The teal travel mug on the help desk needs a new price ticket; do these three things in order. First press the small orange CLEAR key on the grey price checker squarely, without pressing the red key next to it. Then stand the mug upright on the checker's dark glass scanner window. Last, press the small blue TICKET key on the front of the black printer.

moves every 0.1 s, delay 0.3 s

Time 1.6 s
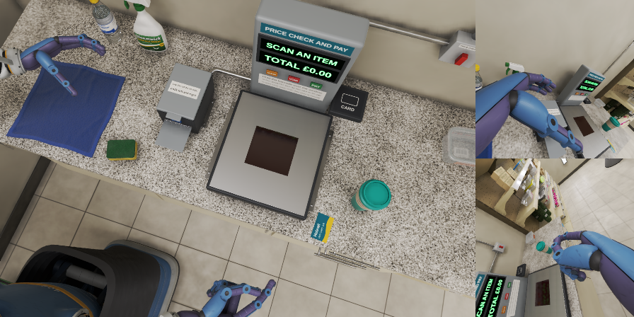C573 R496675247541525587577542452000t537591607i529619642m506530570r491528564e520710130 L401690366589529464463498407116t515527639i523389642m506389642r489389637e254757355

R499500535501497497500t500500499e474456486
R499502546501496497500e481454502 L498499500
R500504553501496496500
R500508556502495496500
R500510555502495496500
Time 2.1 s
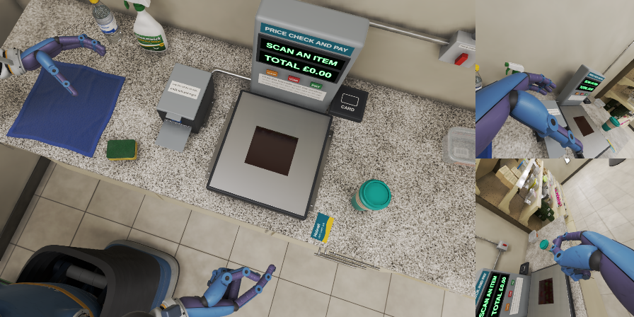C573 R496675259540523589579540454000t535590607i529618642m506531567r491529561e511693126 L401690366589529464463498407116t515527639i523389642m506389642r489389637e254757355

R500511553502495496500 L499498498
R499512552502495496500
R498514553502494496500
R498517553502494496500
R499519552502495496500
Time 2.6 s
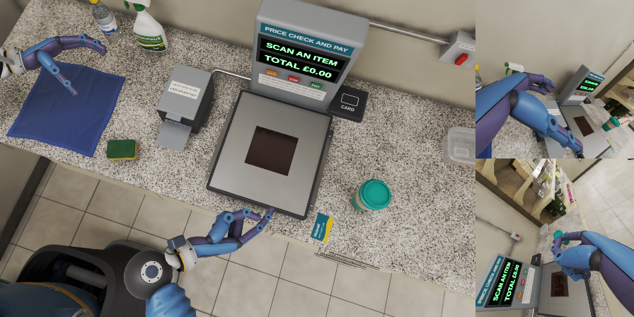C573 R497681288534518592585536461000t535590607i529618642m506531567r491529561e510674143 L402690366588530464463498407116t515527639i523389642m506389642r489389637e255757356

R500520551502495496500
R500522551501495496500
R499523550501495496500
R499524549502495496500
R500525547502495496500
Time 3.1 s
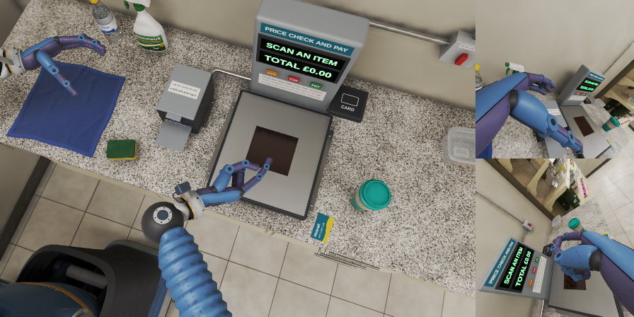C573 R497691317527514595590530470000t535590607i529618642m506531567r491529561e510661168 L401690367589529464463498407116t515527639i523389642m506389642r489389637e255757356

R500526545502495496500e508503554
R500526544501496497500e509508553
R502528544501496497500e505508554
R502530545502495496500e501507554
R502530545502495496500
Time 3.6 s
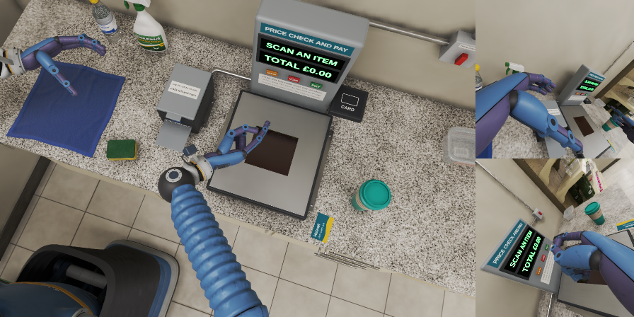C573 R497704342520510597594524478000t535590607i529618642m506531567r491529561e511659195 L401690367589529464463498407116t515527639i523389642m506389642r489389637e255757356

R503531545501496497500
R504530545501497497500e509527552
R505526541501498498500e510531547
R507523535e505524540
R505515527e503519531
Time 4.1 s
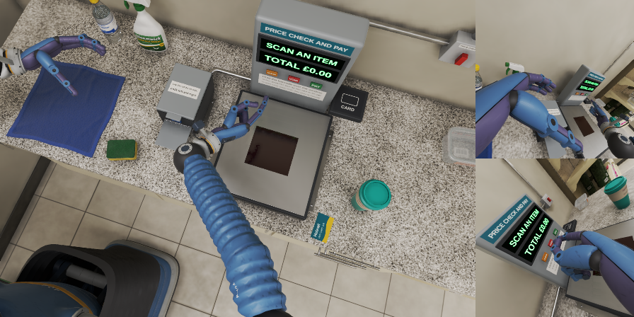C573 R498721367514507599597519485000t535590607i529618642m506531567r491529561e512665221 L401690367589529464463498407116t515527639i523389642m506389642r489389637e255757356

R504509519e502515523
R503505510
R501500504
hold
hold
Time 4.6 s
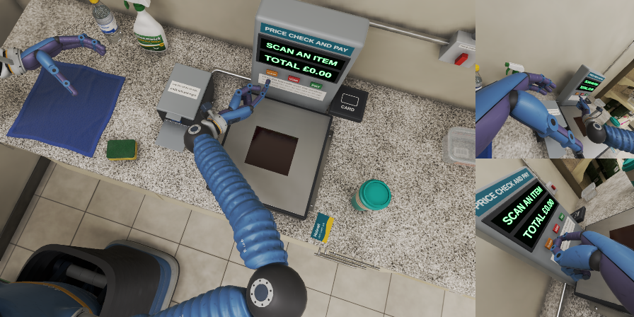C573 R501731383513506599597518487000t535590607i529618642m506531567r491529561e514674234 L401690366589529464463498407116t515527639i523389642m506389642r489389637e254757355

hold
hold
R499498499
R498497498
R498496498
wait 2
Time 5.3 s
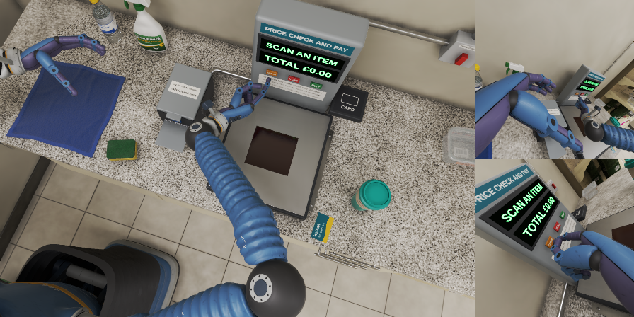C573 R501731384512506599597518487000t535590607i529618642m506531567r491529561e514674234 L401690367589529464463498407116t515527639i523389642m506389642r489389637e254757355

hold
R500499500
R501499501
R503499502
R503499503
R503499504
R502498504
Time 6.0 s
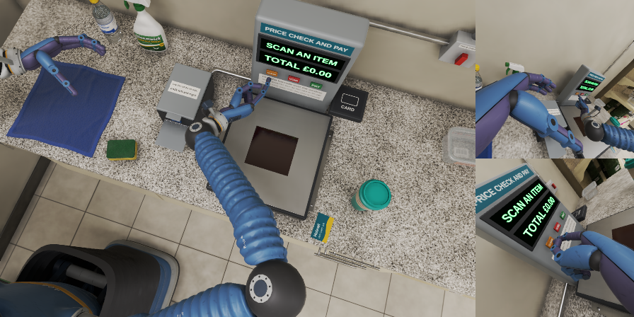C573 R502731384512506599597518487000t535590607i529618642m506531567r491529561e514674234 L401690367589529464463498407116t515527639i523389642m506389642r489389637e254757356

R501497504
R500497504
R500498504
R500498503
R500498503
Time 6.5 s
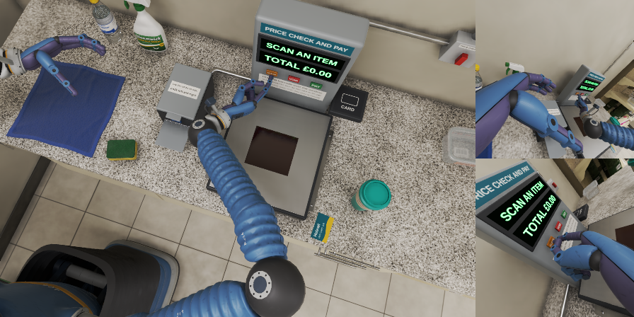C573 R504731387512506599597518487000t535590607i529618642m506531567r491529561e514674236 L401690367589529464463498407116t515527639i523389642m506389642r489389637e254757355

R500498503
R501498503i501500500
R500498499
hold
hold
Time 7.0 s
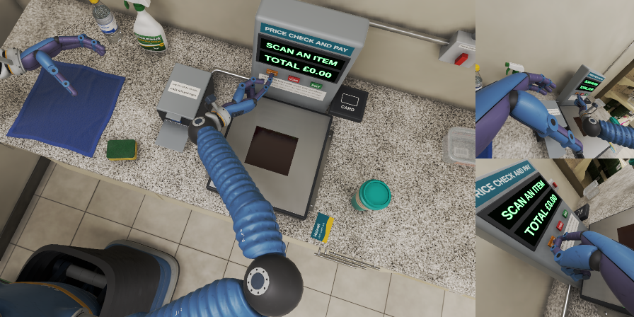C573 R504731388513506599597518486000t535590607i529619642m506531567r491529561e513674237 L401690366589529464463498407116t515527639i523389642m506389642r489389637e254757355

R499498499i501499500
hold
hold
R496494488
R492492479
R494492482
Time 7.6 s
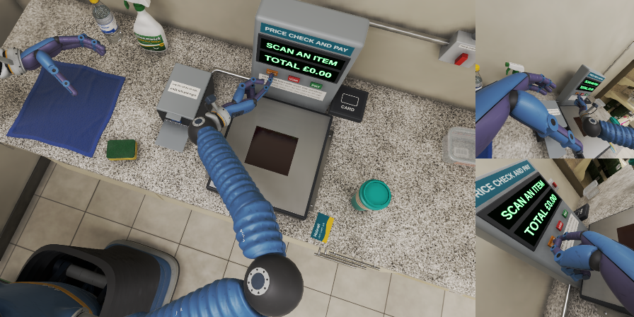C573 R504731388513506599597518486000t535590607i530619642m506531567r491529561e513674237 L401690367589529464463498407116t515527639i523389642m506389642r489389637e254757355

Ri499500500
hold
R499499501
hold
hold
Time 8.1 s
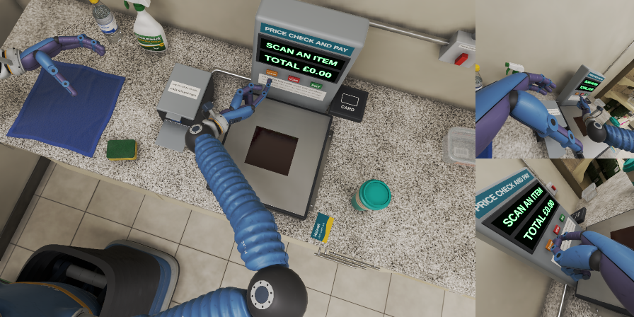C573 R502729382512506599597518487000t535590607i530618642m506531567r491529561e514673232 L401690366589529464463498407116t515527639i523389642m506389642r489389637e254757355

R498497498
R498497498
hold
hold
R501499486499501500500
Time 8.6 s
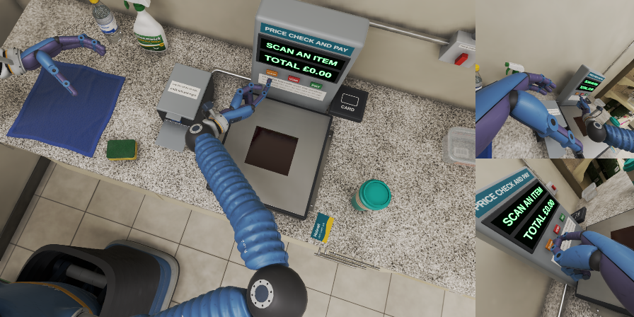C573 R502729382512506599597518487000t535590607i530618642m506531567r491529561e514673232 L401690366589529464463498407116t515527639i523389642m506389642r489389637e254757355

R503500472498504500500
R508501459496507500500
R513503453494511500500
R518505451492513500500
R522506453491513500500
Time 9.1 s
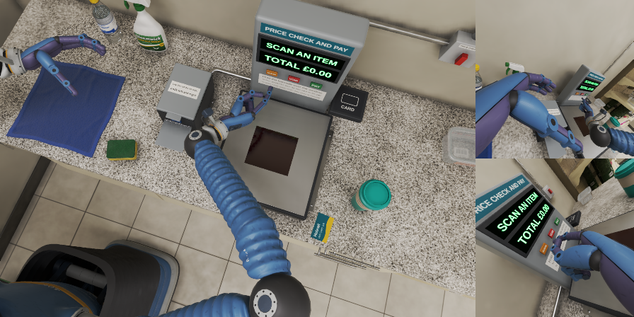C573 R504730372518509598597518481000t535590607i530618642m506531567r491529561e516672225 L401690367589529464463498407116t515527639i523389642m506389642r489389637e254757355

R526506455492513500500
R528507456492513500500
R530507457491514500500
R531507458491514500500e506506480
R533507459492513500500
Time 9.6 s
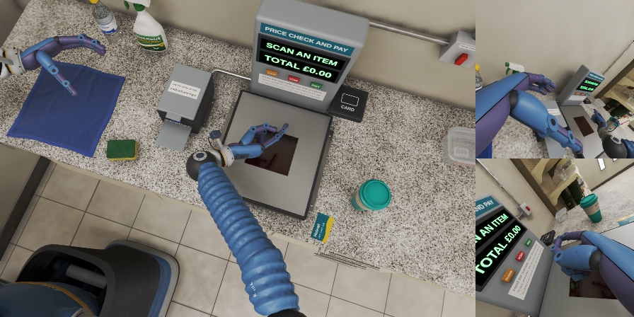C573 R518735347539523589590513457000t535590607i530618642m506531567r491529561e519672209 L401690367589529464463498407116t515527639i523389642m506389642r489389637e254757355

R534508460492513500500
R534507461492514499500
R534507462492514499500
R535507463492513500500
R536508464492513500500
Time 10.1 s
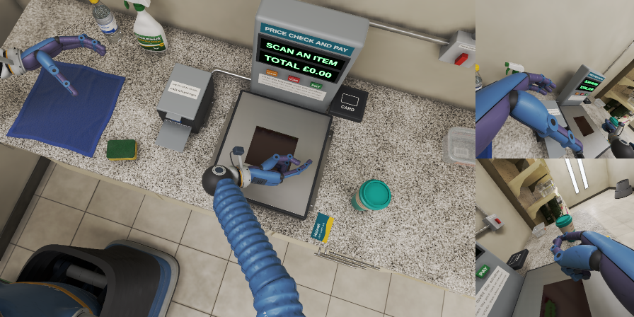C573 R537741324558535573577505436000t535590607i530618642m506531567r491529561e523675196 L401690366589529464463498407116t515527639i523389642m506389642r489389637e255757356

R537508464492514500500e505508491
R537509464492514500500
R536510465492513500500e497495499
R534509466492512499500e490483505
R530505471494510499500e493488503
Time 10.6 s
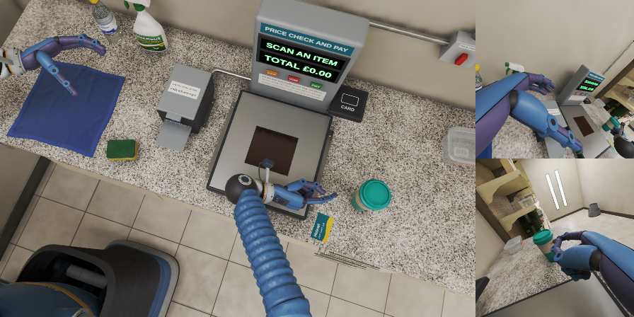C573 R557747304573545551559495420000t535590607i530618642m506531567r491529561e525679186 L401690366589529464463498407116t515527639i523389642m506389642r489389637e254757355

R525505475496507500500
R519504482
R512502487499501500500
R505499493
hold
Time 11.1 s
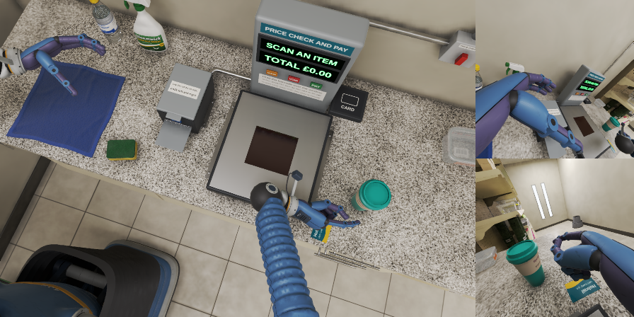C573 R573752289580549536547487413000t535590607i530618642m506531567r491529561e523676182 L401690367589529464463498407116t515527639i523389642m506389642r489389637e254757355

hold
hold
hold
Rt500491510i499499501m500499506r500500501
Rt497468528i497497501m499501528r500495513
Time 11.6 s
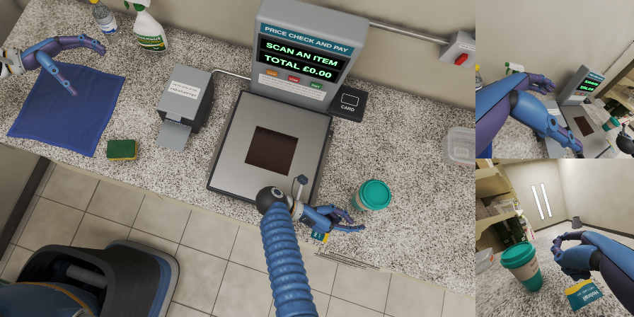C573 R575752287580549536547486413000t535590607i530618642m506531567r491529561e523676181 L401690367589529464463498407116t515527639i523389642m506389642r489389637e254757355

Rt489424537i495495500m499532563r498512553
Rt484403522i495494500m500565565r498550572
Rt484424504m501574540r496578556
Rt490456493r499562522
Rt495482495m501522500r501529502
Rr501516498
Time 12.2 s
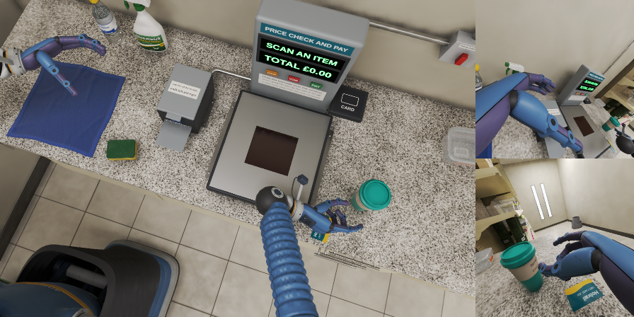C573 R575752287580549536547487413077t522501646i524611642m505576639r489557630e523676181 L401690366589529464463498407116t515527639i523389642m506389642r489389637e254757355

hold
R501499500t500504502i500498500m500498500r500500499
R511504504t500508503i500495500m500495500r500496500
R523509510t500507502r500496500
R533512514t500504501i500496500m500495500r500496500
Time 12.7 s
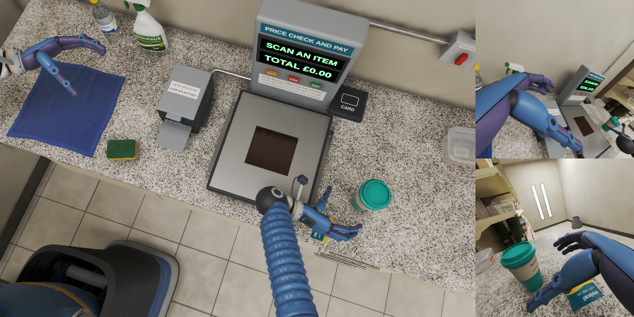C573 R575752287580549536547487413116t515473639i523611642m506611642r489610638e523676181 L401690366589529464463498407116t515527639i523389642m506389642r489389637e254757355

R538511516t500504500i500496500m500495500r500496500
R535507515500500499500t500504500i500496500m500495500r500495500
R528503512t500504500i500496500m500495500r500495500
R519500508t500504500i500496500m500495500r500496500
R511499504t499503502i500496500m500495500r500495500
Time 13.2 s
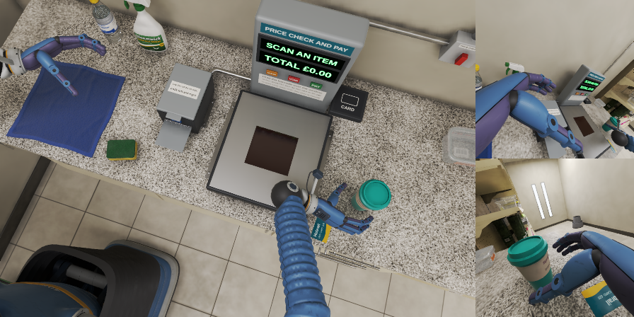C573 R591759294580549535547486413105t515483642i523603642m506603642r489602638e526681190 L402690367589530464463498407116t515527639i523389642m506389642r489389637e254757355

R505498502t500503500i500496500m500495500r500495500
Rt500502501i500496500m500495500r500495500
Rt500500501i500496500m500495500r500495500
Rt500501499i500496500m500495500r500495500
Rt500505498i500496500m500495500r500495500
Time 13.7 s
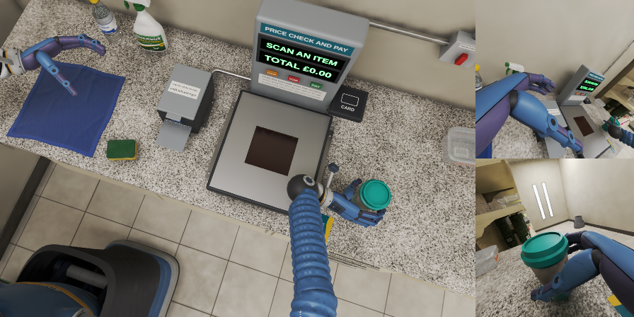C573 R599760298580548535547486413092t515489643i523597642m506595642r489594638e527682194 L401690366589529464463498407116t515527639i523389642m506389642r489389637e254757355

Rt500504498i500495500m500495500r500495500
Ri500495500m500495500r500495500
Rt500500499i500495500m500499500r500495500
Rt500505503i500498500r500499500
Rt500513505i499495500m500496499
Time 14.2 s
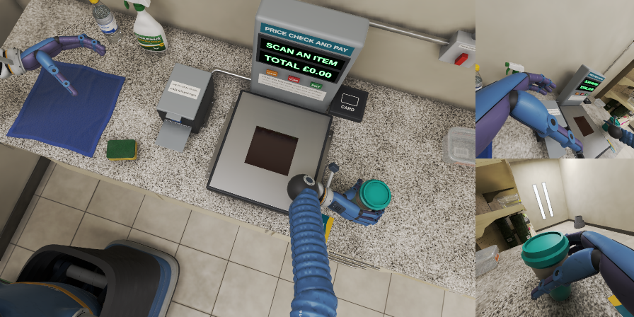C573 R599760298580548535547486413086t515489641i523590642m506589642r489586638e527682194 L401690366589529464463498407116t515527639i523389642m506389642r489389637e254757355

Rt501520505i499491499m500494499
Rt500518504i499489499m500493499
R498496500t500516503m500492499r500499500
R495486501r500496499
R489475504
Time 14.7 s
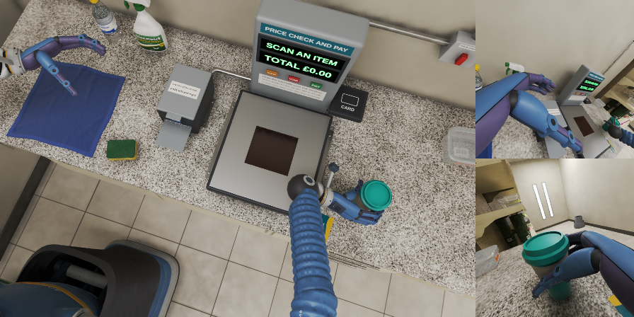C573 R599760298580548535547486413081t515494643i523590642m506589642r489585638e527682194 L401690366589529464463498407116t515527639i523389642m506389642r489389637e254757355

R478469511500498500500
R467469517500495500500
R461474521500494500500e492487508
R458480523500493500500e493489511
R457485524500492500500
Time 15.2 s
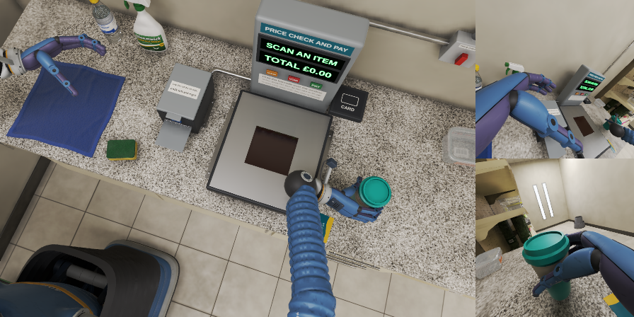C573 R592751301579548537549486414080t515494643i523589642m506589642r489584637e523676194 L401690366589529464463498407116t515527639i523389642m506389642r489389637e254757355

R456486524500492500500
R455489524500492500500
R454492524500492500500
R454494524500491500500t500514502r500498500
R454495525500491500500
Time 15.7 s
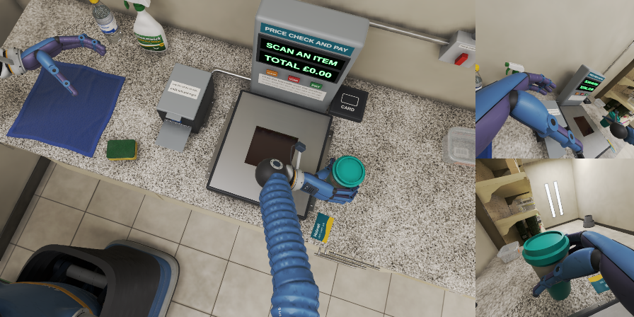C573 R570742315574548547560486421080t515494643i523589642m506589642r489584637e518669199 L401690366588529464463498407116t515527639i523389642m506389642r489389637e254757355

R455497525500492500500e493494525
R455500524500492500500e493495527
R457503523500492501500
R459504522500493501500e498504526
R464507519500495500500e505515525
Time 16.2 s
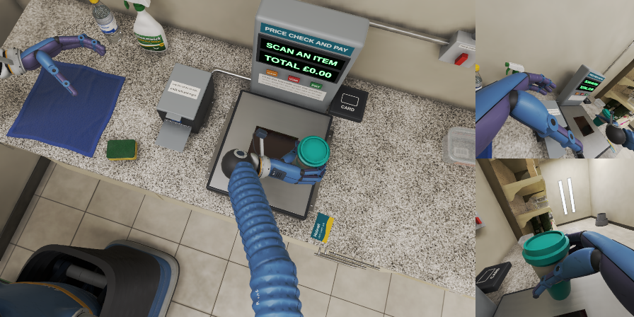C573 R545741329566548558571486431082t514492642i523589642m506589642r489584637e514664210 L401690367589529464463498407116t515527639i523389642m506389642r489389637e254757355

R473509515e503513526
R483508510
R489505505
R494503501
hold
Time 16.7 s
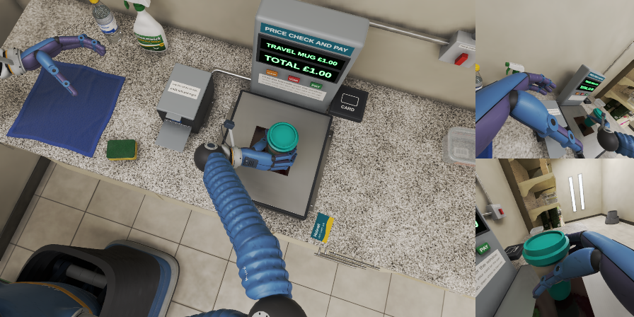C573 R527746339561549563576486437082t514492642i523589642m506589642r489584637e513666222 L401690367589529464463498407116t515527639i523389642m506389642r489389637e255757356

hold
hold
hold
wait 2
R499498499
hold
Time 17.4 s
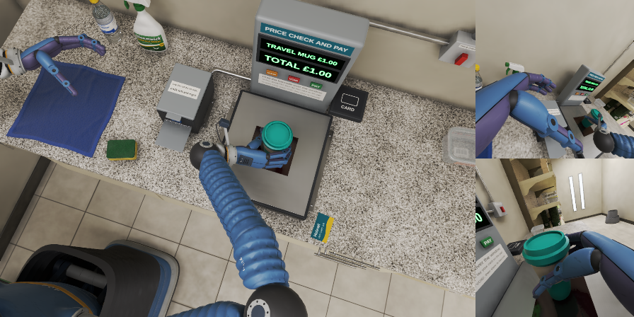C573 R525747340561549563576486437082t514492642i523589642m506589642r489584637e513667223 L401690367589529464463498407116t515527639i523389642m506389642r489389637e254757355

hold
R499499499
R499501499
R499503499
R499504500
R499504500
R499504499
R499498499
R499497499
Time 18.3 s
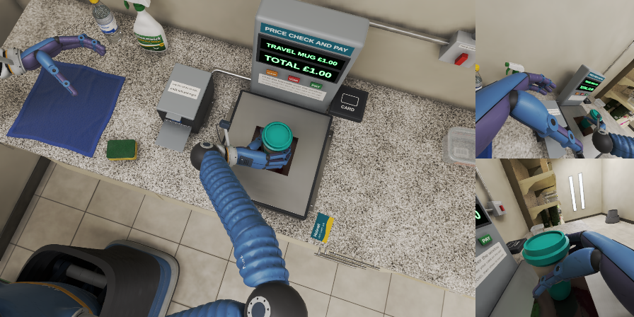C573 R526750340561549563576486437082t514492642i523589642m506589642r489584637e513667225 L401690367589529464463498407116t515527639i523389642m506389642r489389637e255757356

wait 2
Rt500514504
hold
Rt500513503i500490500
Rt500505501i500495500m500497500r500499500
R499497498t500499499i500501500m500501500r500501500
R498497498t500498501
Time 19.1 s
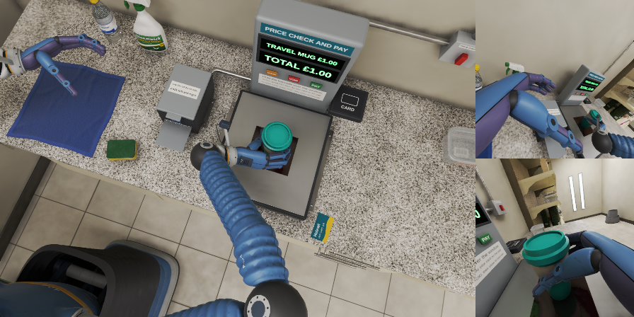C573 R525750340561549563577486437081t514493643i523589642m506589642r489584637e513667225 L401690366589529464463498407116t515527639i523389642m506389642r489389637e255757356

Ri500501500m500501500r500501500
Rt500501500i500501500m500501500r500501500
Rt500497498i500503500m500503500r500503500
Rt500493498i500507500m500508500r500509500
Rt500489499i500510500m500510500r500516500
R497498496t501489498i500511500m500511499r500517500
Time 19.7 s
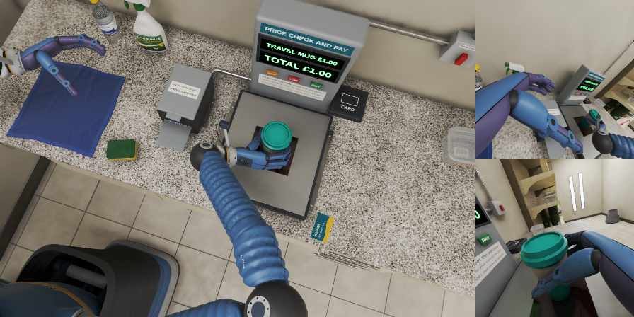C573 R525750340561549563577486437085t514490643i523591642m506591643r489585637e513667224 L401690366589529464463498407116t515527639i523389642m506389642r489389637e255757356

R492497492t501489497i500511500m500511500r501514500
R486495485i500509500m500510500r501510500
R480493479i500506500r500506500
R475490472
R470488465
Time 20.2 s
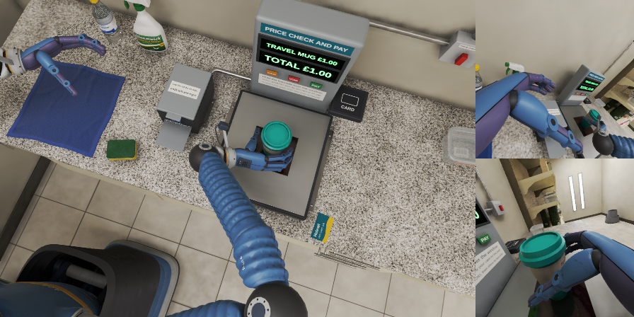C573 R523750338561549563577486437116t515476640i523607642m506607642r489607638e513666223 L401690367589529464463498407116t515527639i523389642m506389642r489389637e255757356

R471484460e501495477
R476480456e503497469
R484479458
R492480464
R498485473
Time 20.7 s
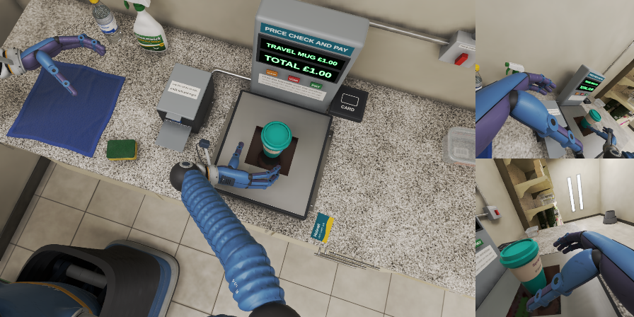C573 R510744321561548563577486437116t515473639i523611642m506611642r489611638e513663210 L401690367589529464463498407116t515527639i523389642m506389642r489389637e255757356

R500489481e497495482
R500493490e495492492
R499496496e497495500
Re499499504
R499498499
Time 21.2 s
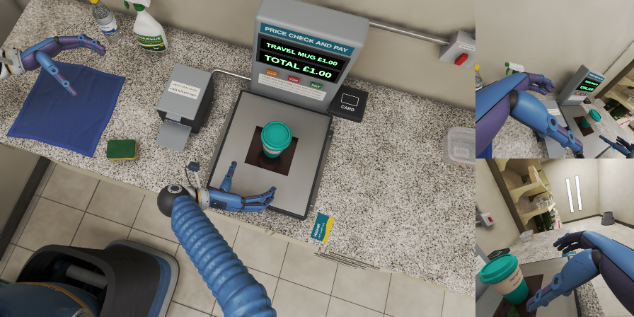C573 R507737306560548563577486437116t515473639i523611642m506611642r489611638e513661195 L401690366589529464463498407116t515527639i523389642m506389642r489389637e255757356

hold
Rt508505502i500504499m500501500
Rt539528504i501518493m500513500r500505499
Rt567567490i502529487m499532495r498516496
Rt561599465i503537477m499540489r496532489
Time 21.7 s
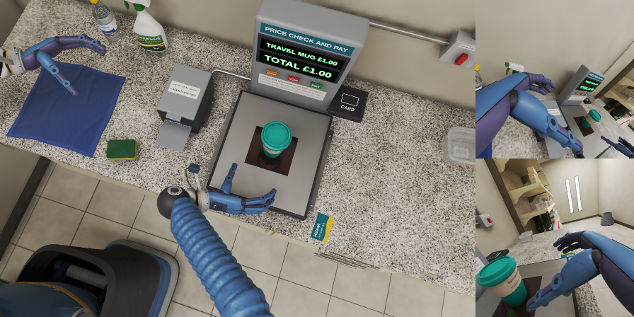C573 R507736305561549563576486437116t515474639i523611642m506611642r489611638e512661195 L401690367589529464463498407116t515527639i523389642m506389642r489389637e255757356

Rt515609446m498539482r494534486
Rt479580456i501514488m499527482r495527484
Rt478536480i501509491m499512490r497516487
Rt490508497i501504496m500500499r499509491
Rt496494509i502491508m500468520r500490508
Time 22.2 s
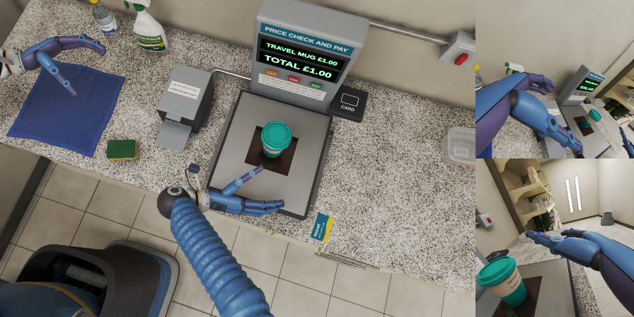C573 R507736305561549563576486437048t588595596i526654619m504662628r484649625e512661195 L401690366589529464463498407116t515527639i523389642m506389642r489389637e255757356

Rt487487516i502475521m500397517r503433527
Rt476482518i502469523m501370464r508379496
Rt472483511i502477515m502407428r508391435
R499498499t479486507i501487507m501470435r509444426
Rt490494501i500491504
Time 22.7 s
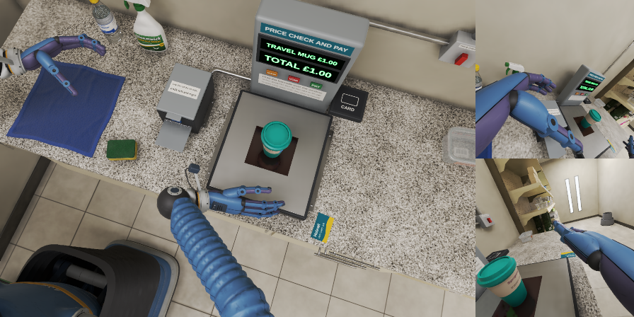C573 R507736305561549563577486437000t561606599i529641629m504590646r483613640e512661195 L401690366589529464463498407116t515527639i523389642m506389642r489389637e255757356

Rt497497502m500502491
Rt499499501r500502494
R491497502502499501500t499500499m500500498r500500497
R480495507503499504500t499500498i500499500r500500497
R467493512505498506500r500500499
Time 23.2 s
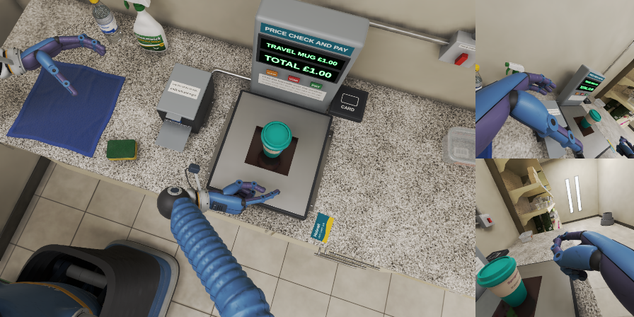C573 R507736305561549563577486437000t536590608i530619642m506531569r492527566e512661195 L401690366589529464463498407116t515527639i523389642m506389642r489389637e255757356

R457491516506497507500
R452492519507496508500r500501499
R451492520507496509500
R450493519508496510500e488492532
R450494519508496510500e488493533
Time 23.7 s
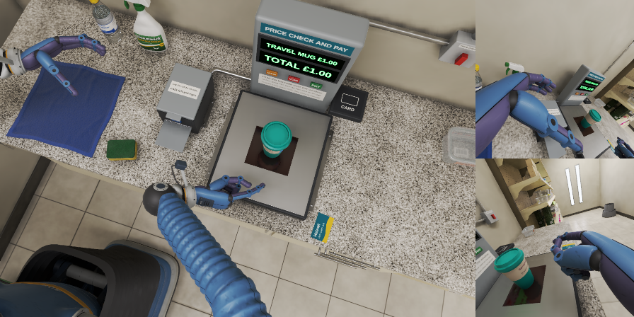C573 R492734311554548569579498439000t535590607i530618642m506530567r492528562e508656205 L401690367589529464463498407116t515527639i523389642m506389642r489389637e255757356

R451496520508496510500e486493533
R451497521508496510500e484493534
R451498521508496510500e493506538
R452499522508496510500e499513541
R454503523508495510500e494511541
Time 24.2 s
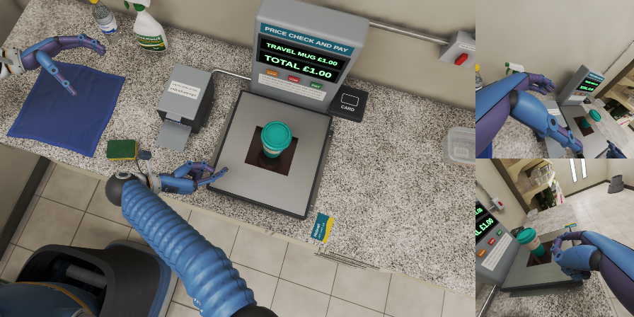C573 R465732323541546579581521445000t535590607i530618642m506530567r492529561e500651221 L401690366589529464463498407116t515527639i523389642m506389642r489389637e255757356

R455505524508495510500e495516544
R457508525508495511500e499524546
R462513527508496510500e504534548
R469516528508496509500e510547550
R479520527506497506500e515557548
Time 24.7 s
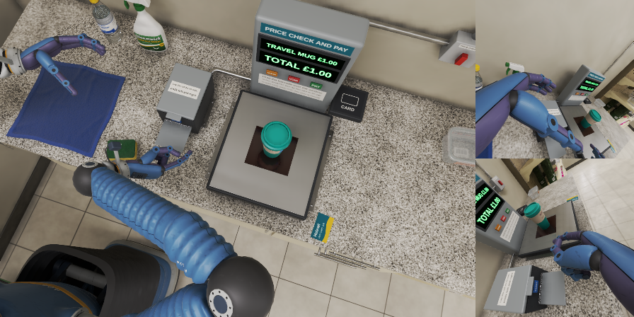C573 R439734336527541587579542455000t535590607i530618642m506530567r492529561e497658243 L401690367589529464463498407116t515527639i523389642m506389642r489389637e255757355

R487519526504498504500e515562544
R493519525e514561537
R500517526e511553528
R503513522e507539519
R504507516e504524511
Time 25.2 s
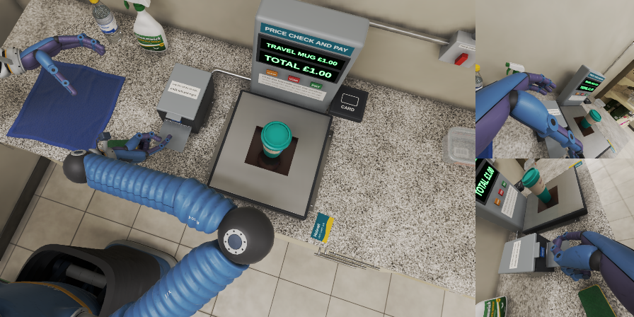C573 R425743351519535592575556463000t535590607i530618642m506530567r492529561e502685266 L401690367589529464463498407116t515527639i523389642m506389642r489389637e255757356

R503502508
hold
hold
hold
R500499499
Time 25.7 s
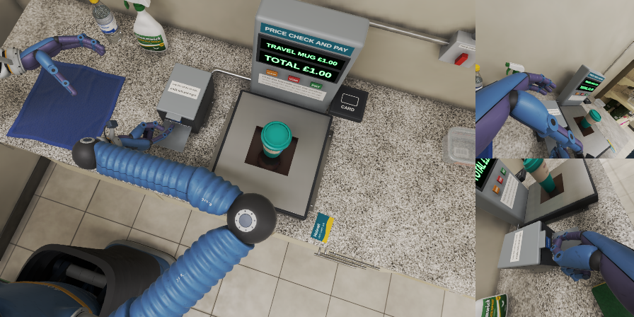C573 R427748360518535592575556464000t535590607i530618642m506530567r492529561e504696271 L401690367589529464463498407116t515527639i523389642m506389642r489389637e254757356

hold
hold
R501499498
hold
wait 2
R501499501
